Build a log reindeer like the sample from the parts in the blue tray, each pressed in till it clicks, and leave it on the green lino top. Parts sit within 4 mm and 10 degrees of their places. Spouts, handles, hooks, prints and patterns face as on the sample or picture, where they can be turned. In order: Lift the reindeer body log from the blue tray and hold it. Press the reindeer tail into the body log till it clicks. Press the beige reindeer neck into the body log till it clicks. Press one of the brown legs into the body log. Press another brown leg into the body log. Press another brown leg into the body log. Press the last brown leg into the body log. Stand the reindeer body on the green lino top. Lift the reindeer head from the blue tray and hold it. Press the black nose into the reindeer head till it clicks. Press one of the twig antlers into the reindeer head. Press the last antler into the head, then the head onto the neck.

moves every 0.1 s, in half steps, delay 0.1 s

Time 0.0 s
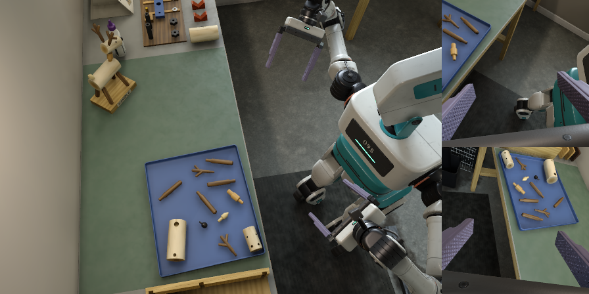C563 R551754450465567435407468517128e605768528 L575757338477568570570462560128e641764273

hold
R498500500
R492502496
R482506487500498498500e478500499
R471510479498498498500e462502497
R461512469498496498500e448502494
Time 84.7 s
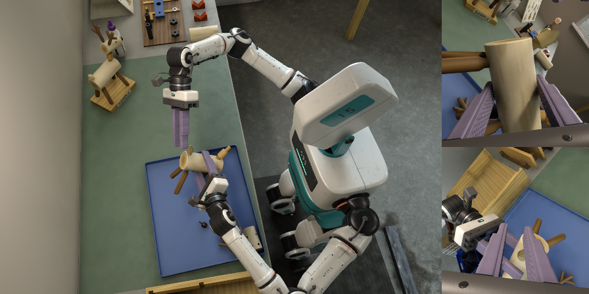C563 R464749378498565424437558551025e509744477 L476782383471532590540419542062e547776267

R480472524503500503500 L455514582528484480500
R480472522 L456518588527482482500
R482474522501500502500 L455522594527480482500
R482474522501500504500 L454522596527480482500
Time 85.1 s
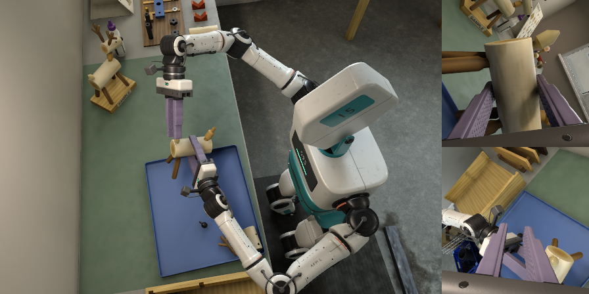C563 R459742384497566425435555552025e509740473 L465786404462516591520405525062e535781282

R480474522 L457522594525480481500
R482474522501500502500 L457522592525482481500
R485474521501500502500 L458522589525482483500
R486478517 L464528573520484486500
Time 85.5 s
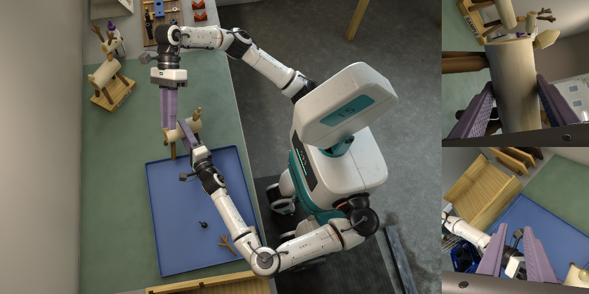C563 R456737388495567426434554553025e509738471 L457791422453506588506401510062e528779296

R489484512501500502500 L472532555513488489500
R495492505 L485538529508494494500
L496540507
R500500500 L500532498
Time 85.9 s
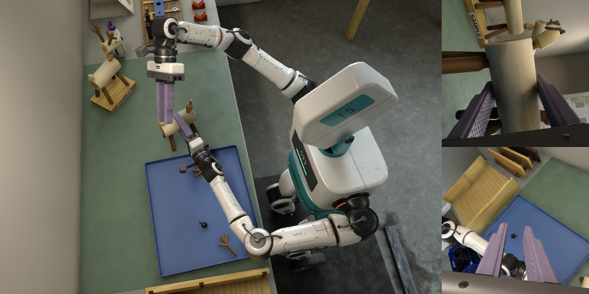C563 R454734390495567426433553553025e509736468 L452798432447502585498400501062e524784310

L502520500
L502508500
L500506500
hold
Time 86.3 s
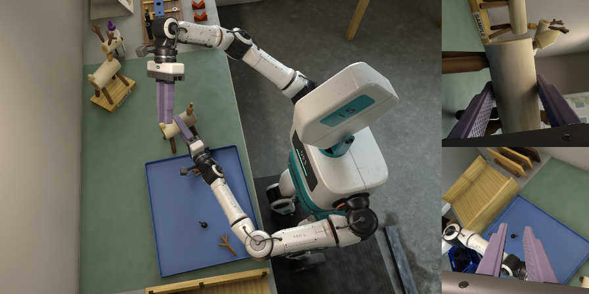C563 R454734390495567426433553553025e509736468 L452802432447501585499400501062e526791311

hold
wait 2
R498502500
hold
hold
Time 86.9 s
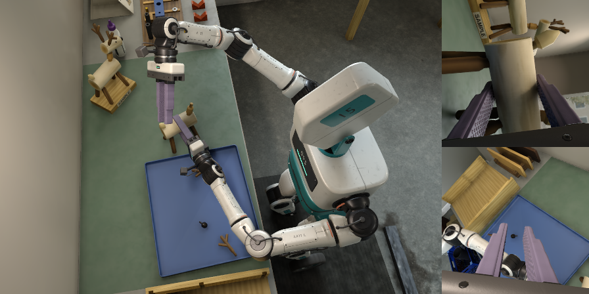C563 R454735390495567426434553553025e509736468 L452802432447501585499400501062e526791311

R498500500
hold
hold
L502504500500500500516
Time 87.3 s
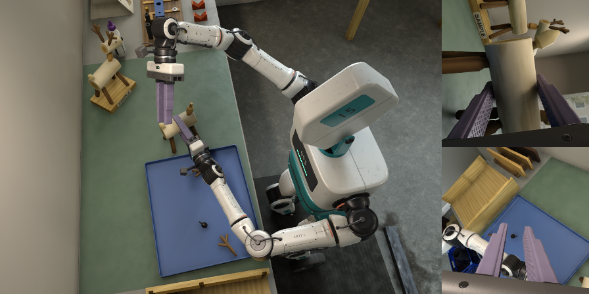C563 R454735390495567426433553553025e509736468 L452802432447501585499400501062e526791311

hold
L502502500
hold
hold
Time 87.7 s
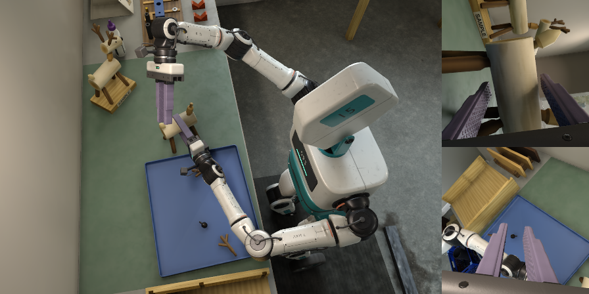C563 R453735390495567426434553553025e509736468 L452802432447501585499400501078e526790311

hold
hold
R500500500500500500529 L514500475
R502502499 L531498448
R516510492500496502500 L538494427498500500500
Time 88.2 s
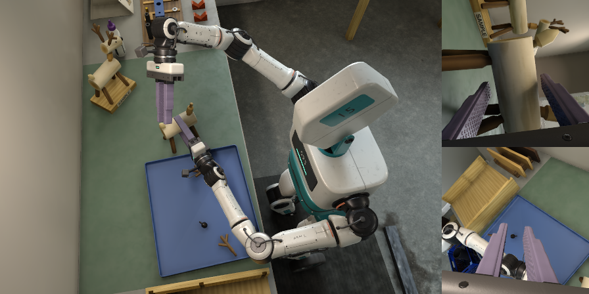C563 R453735390495567426434553553025e509736468 L454802428447501585499400501078e526789309

R534520486499490506500 L538490419496502499500e521454414
R557536477500484510500 L526484420492502500500e523450423
R578548467499478514500 L514478425490500500500e524454436
R588554462498476516500 L509476430490500500500
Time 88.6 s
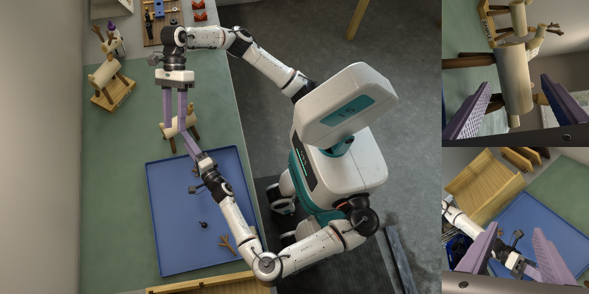C563 R463741386497567426426549547054e510740474 L461799411447505584498400505078e530780291

R589554462499474514500e511526540 L506476432490500500500
R588556462501474515500 L504476431489500502500
R584560459500474516500 L505476429487500501500
R581562456498474516500 L505476429488500499500
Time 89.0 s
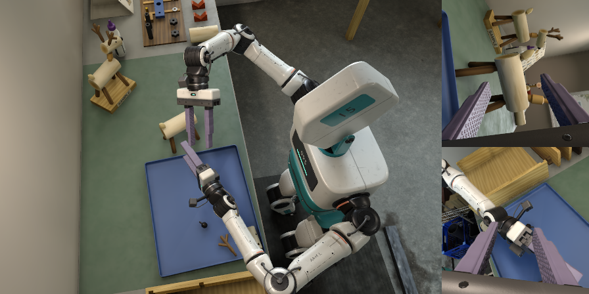C563 R484754376503566425412537529054e512747484 L462793394446513583499401514078e538769276

R577566455499472514500 L505474429490500500500
R569570453501472515500 L505476427490500500500
R562572449500474516500 L505476427490500500500
R556574446500474516500 L505476427490500500500
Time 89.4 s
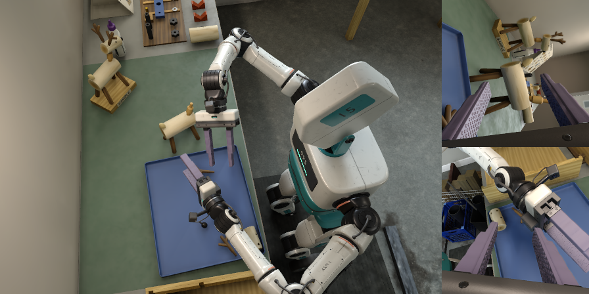C563 R499770366510567427404526511054e510752483 L463788378446520582498402522078e548766266

R551578444499474514500e477516470 L505476429488500499500e544504463
R545582443499474514500e474516463 L505476429488500499500e541504469
R539582442498474516500 L505478429490500500500e540498473
R535584441500474516500 L505476429489500502500e539496475
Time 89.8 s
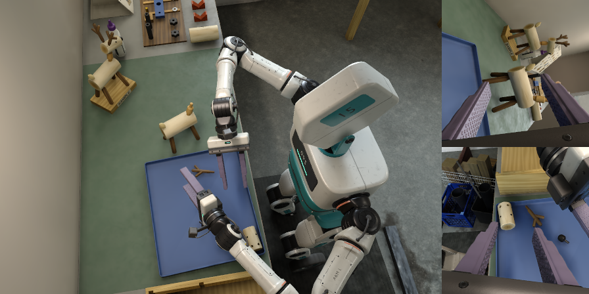C563 R510787353516568429401514491054e504756475 L465783362446527580498405530078e557765259

R531584442500476516500 L504476431490500500500
R528580443499478514500 L504478433490500500500
R527574449499480512500 L504480439492500500500
R520558460500484510500 L502482451494500501500
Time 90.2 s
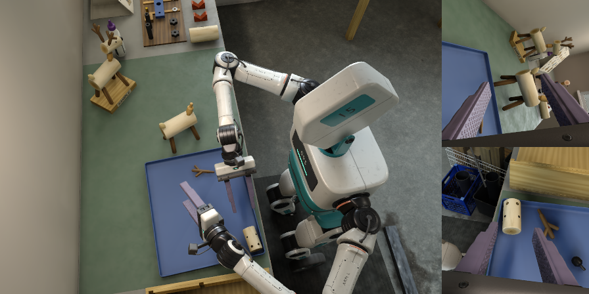C563 R515803342521570431403505476054e499761465 L466779349446532578498407537078e563765255

R515540471500488508500 L502488467494500501500
R508522485 L502494484
R501506496500498502500
L500500500
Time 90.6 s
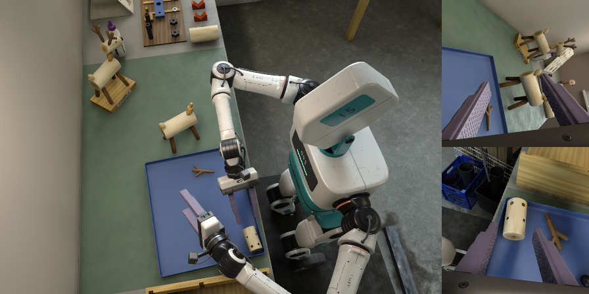C563 R518810337522571433405500468054e497764457 L466776343446534576498408540078e567764254

hold
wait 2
R501518488
R502536476
R503544472
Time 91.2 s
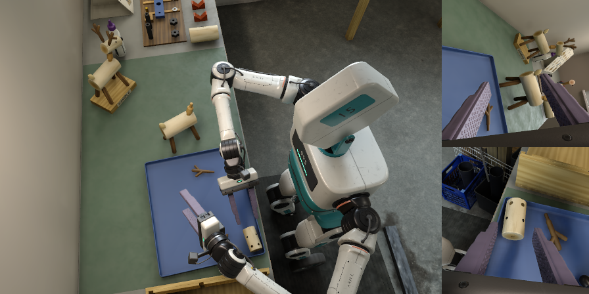C563 R518813335522571433405500468054e496766454 L466776343446534576498408540078e567764254

R502540474
R503536478e496512474
R505532479e497510479
R504530483e498508481
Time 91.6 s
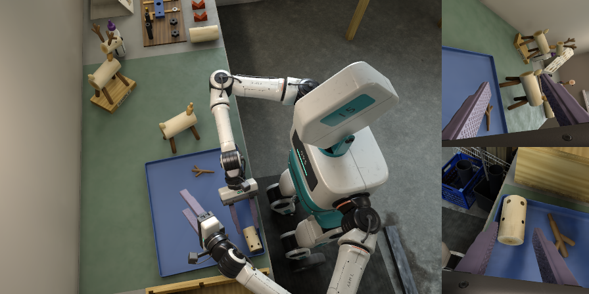C563 R519820330523571433405500468054e495769450 L466776343446534577498408540078e567764254

R504528484 Le498504501
R503514488
R503508495
L500504500
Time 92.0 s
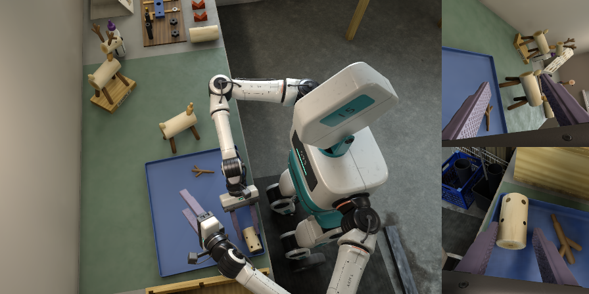C563 R520826327522571433405500468054e495770446 L466776343446534577498408540078e567764254

hold
R500500500500500500460
R500500500500500500460
R500500500500500500460
hold
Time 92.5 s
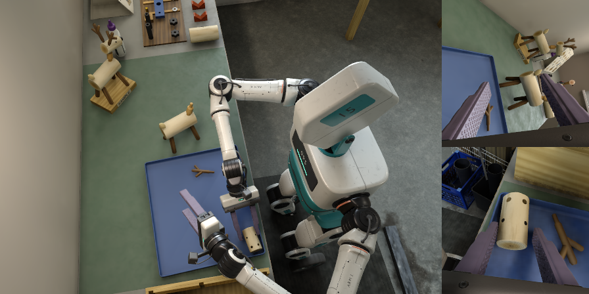C563 R520826326522571433405500468054e495770446 L466776343446534576498408540078e567764254

R500500500500500500460
R500500500500500500490
R500500500500500500490
R500500500500500500490
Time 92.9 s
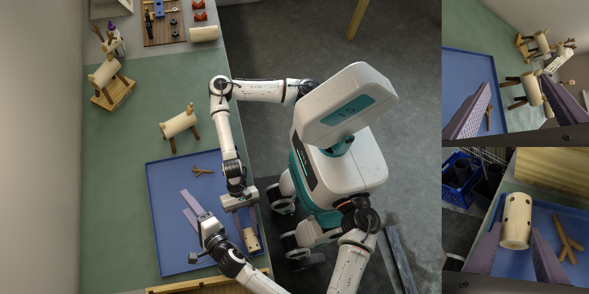C563 R520826326522571433405500468043e495770446 L466776343446534577498408540078e567764254

hold
hold
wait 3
R486496507
R476492515
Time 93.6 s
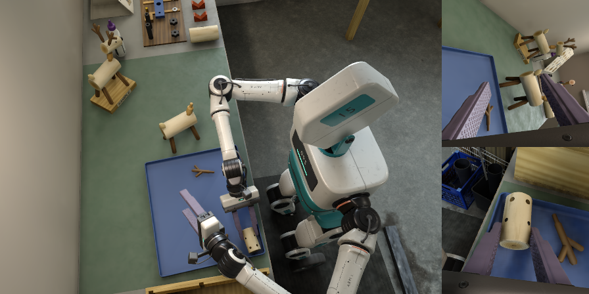C563 R520826326522571433405500468043e495770446 L466776343446534577498408540078e567764254

R476496515
R486504509500500500513
R493506504
hold
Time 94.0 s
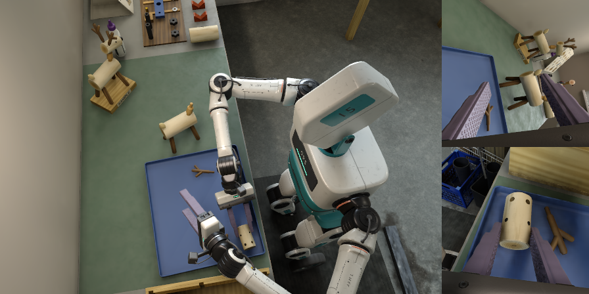C563 R515826329522571433405500468043e495771449 L466776343446534577498408540078e567764254

hold
hold
hold
R497482512
R492464523
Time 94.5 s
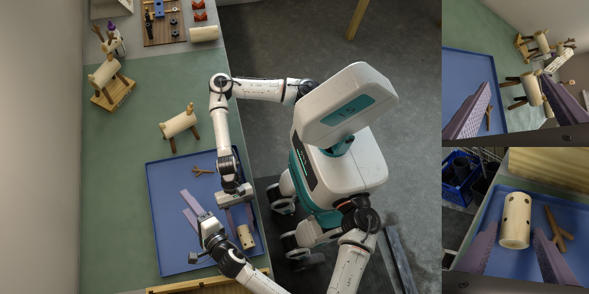C563 R515826329522571433405500468056e495771449 L466776343446534576498408540078e567764254

R491448527504498501500 L505506495498502501500
R495444521510498500500 L511512488494506501500
R501454504516498504500 L519520480489508502500
R510470486519500507500 L523526475487510503500
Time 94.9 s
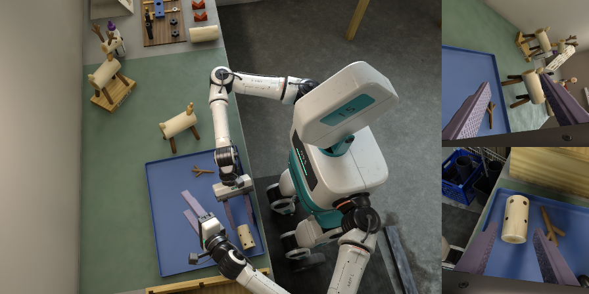C563 R514815335522574437405501468056e496763451 L467778342448537577500410543078e568765253

R513480479517500506500 L522524479489510503500
R512486484513502505500 L514516485491506502500
R506492493507502504500 L508508494
L502502499498502501500
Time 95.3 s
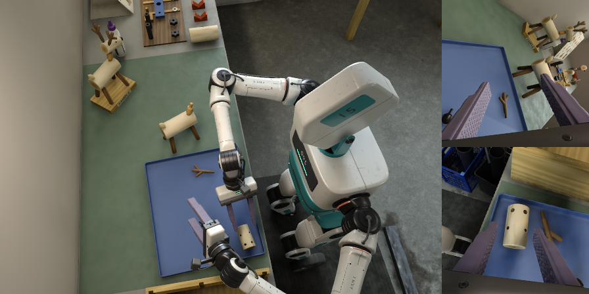C563 R516811331518582446405500468056e496756442 L471783337451541577504413549078e571766252

hold
hold
R501520486
R502540476498498500500
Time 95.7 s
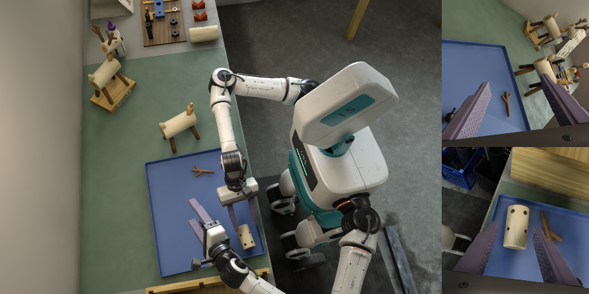C563 R516811331518582446405500468056e496756442 L471783337451541577505413550078e571766252

R500546473
R501542478500498500500
R505538481
R506538483
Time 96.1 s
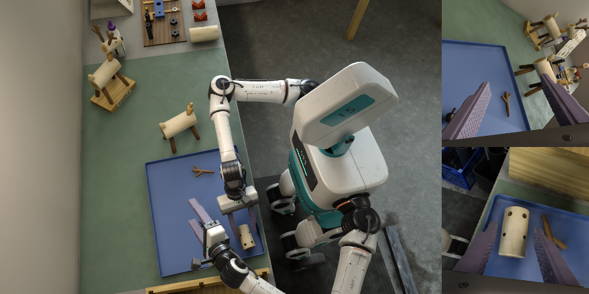C563 R517821325519582446406500467056e495762436 L471783337451542577505413550078e571766252

R504536484
R504530484
R502520490
R503510497
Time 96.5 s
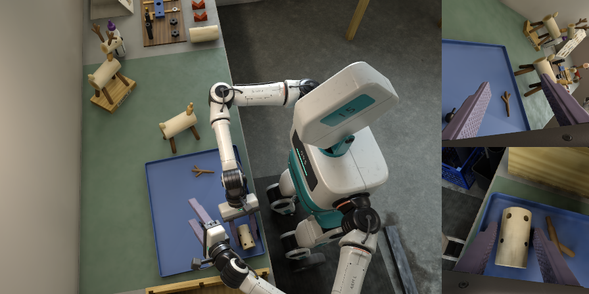C563 R517827322519582446406500467056e495764433 L471783337451542577505413550078e571766252

hold
hold
hold
R500500500500500500460
R500500500500500500460
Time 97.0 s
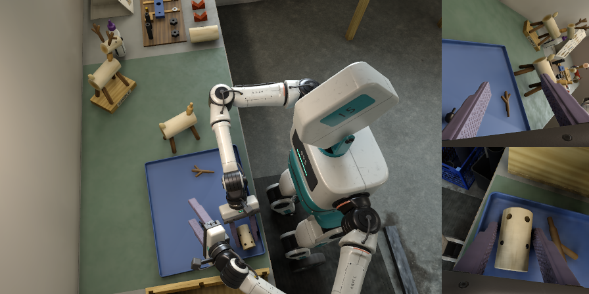C563 R518829322519582446406500467056e495765432 L471783337451541577505413550078e571766252

R500500500500500500460
R500500498500500500460
R500500498500500500490
R500500500500500500490
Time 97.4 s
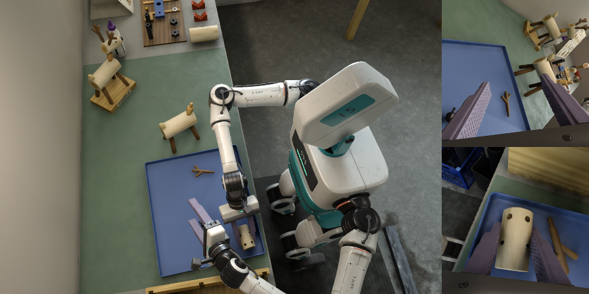C563 R518829322519582446406500467043e495765432 L471783337451541577505413550078e571766252

R500500500500500500490
hold
hold
hold
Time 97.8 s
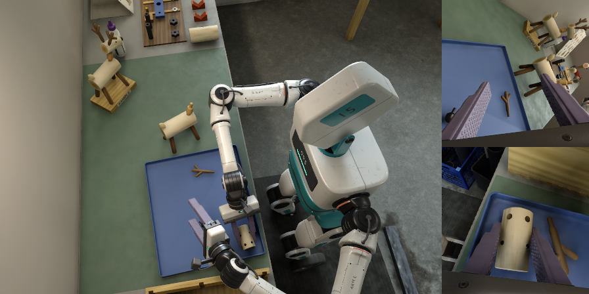C563 R518829322519582446406500467043e495765432 L471783337451541577505413550078e571766252

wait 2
R499474504 L500500500500500500460
R495446511500502500500 L500502498498500500460
R488428524499508496500 L494514490492504500460
R479426536496514491500 L488528481485508503500
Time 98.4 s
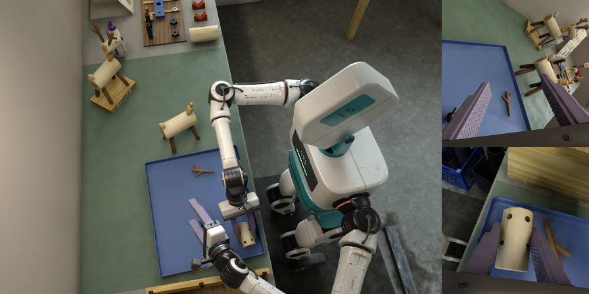C563 R517821323518582446405500468043e495762434 L471783337451543576505414551074e571766252

R470440548495520486500 L481544469477512503473
R466456554494526482500e506488578 L477554459470516503500
R466462556494528482500 L475556459468516503500
R464464557494530482500 L477556459468516505500
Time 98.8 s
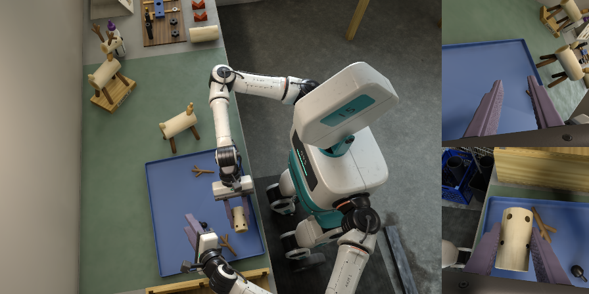C563 R510808335517577438401511487043e497758452 L466795328459557571514427567036e564767255

R464464557494530482500 L482552463468516505500
R464464557494528482500 L489550469466516504500e473486516
R464464557494528482500 L496542481466516504500e478480515
R464464557494528482500 L503536488468516505500e480482514
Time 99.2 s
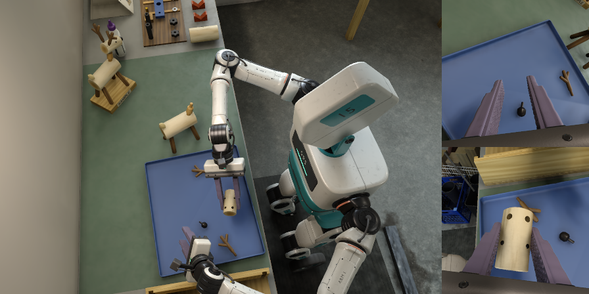C563 R502800348512572431403525508043e501758469 L464805322465572560526446580036e558764258

R464464557494528482500 L513532497468516505500
R462464557494530482500 L521528507468516505500
R462464557494530482500 L531522518468516503500
R462464557494528482500 L539516528468516503500
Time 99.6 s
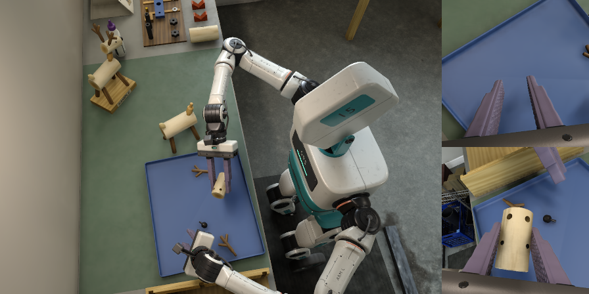C563 R493792360506567426412538528043e508759483 L468811323469584545537467587036e556761260

R464466557494528482500 L543512533468516505500
R464466557494528484500 L547510536468516505500
R464466555494528484500 L547508536470516503500
R467470550496526485500 L541506535473516502500
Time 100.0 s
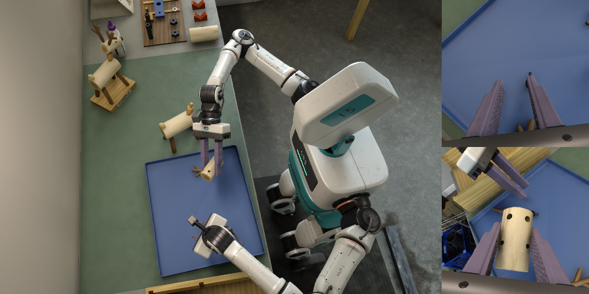C563 R485784373498563422425551543043e516760493 L478814331471591528549489587036e554754263

R474478539497520489500 L531506526479512501500
R481484526498512493500 L522504518485508501500
R491490512499506496500 L513502507492504500500
hold
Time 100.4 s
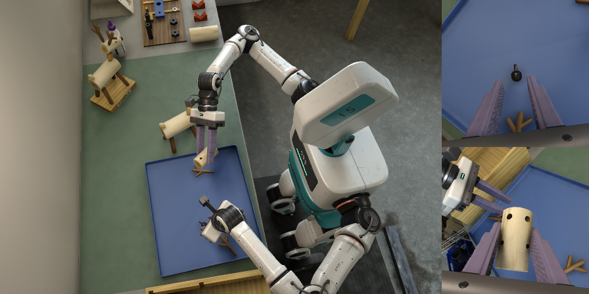C563 R481781379494561421433556549043e519760496 L483815335471594519554500584036e552751266

L500500500
hold
L500504502
L495522503e498502501
L493542504
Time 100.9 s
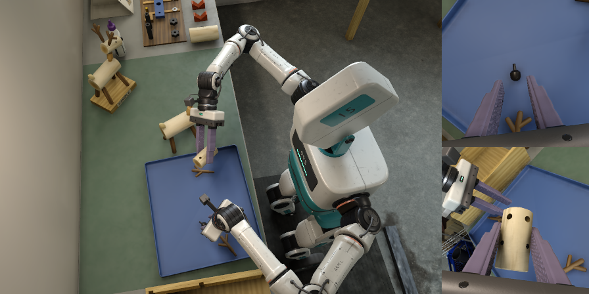C563 R481781379494562421434556550043e519760496 L483815335471594518555500584036e551751266

L490548506
L492544508
L492538506
L495532505
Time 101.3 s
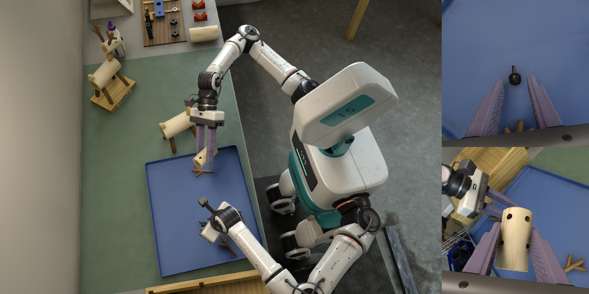C563 R481781379494562421434556550043e519760496 L481825336472594518555500584036e549755267

L498522501
L498510501
hold
L500500500
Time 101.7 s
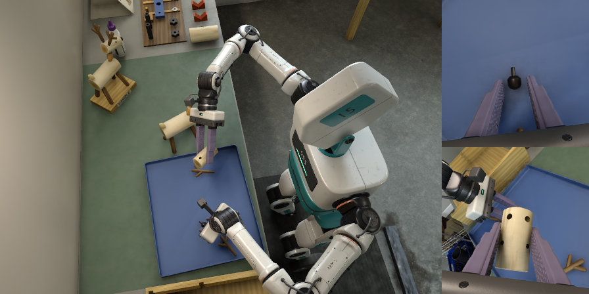C563 R481781379494562421434556549043e519760496 L480829337472594518555500584036e548756268

L500500500500502500464
hold
hold
hold
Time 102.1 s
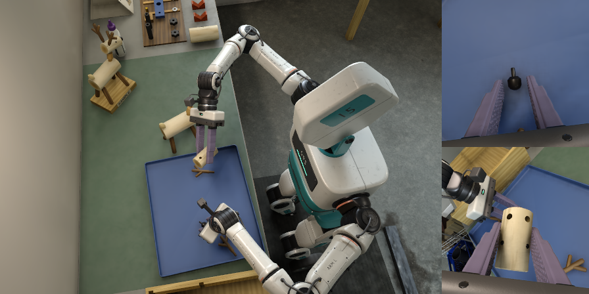C563 R481781379494562421434556549043e519760496 L480829337472594519555500583036e548757268

hold
hold
hold
hold
L502474499
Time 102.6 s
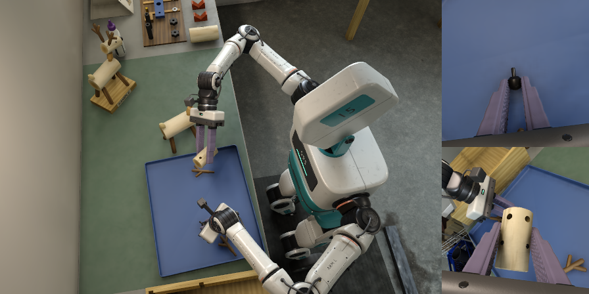C563 R481781379494562421434556549043e519760496 L480829337472594519555500583019e548756268

R500500502498502500500 L508446500502498499500
R497496503497508495500 L522434518507494496500
R494494507498518491500e512490509 L535440541513490491500
R491492510497526489500 L548458565518488484500e498478510
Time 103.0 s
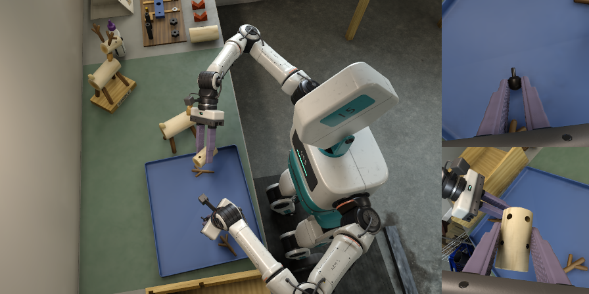C563 R480780380490561421439559553043e520759497 L485817341474594522552494585019e550752268

R491492512495530486500 L557474580523484481500
R490492514494532484500 L558482584525482481500
R490492514494532484500 L556480584527482482500
R490490514494532484500 L549472580528484480500
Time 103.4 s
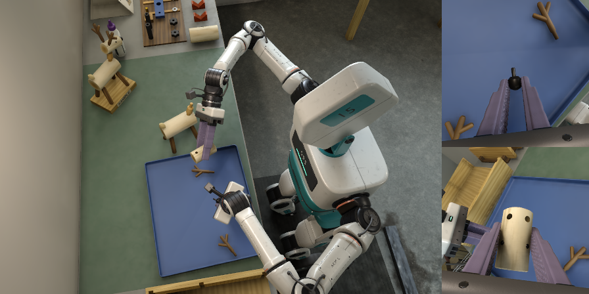C563 R478778383478559422460567562043e525758501 L497812359483592536538472588019e548750270

R490490514494534484500 L539462575527484482500
R488492516496534485500 L529452569525482481500
R490492516496532485500 L521442565525482481500
R490492516494532484500 L510430560527484482500
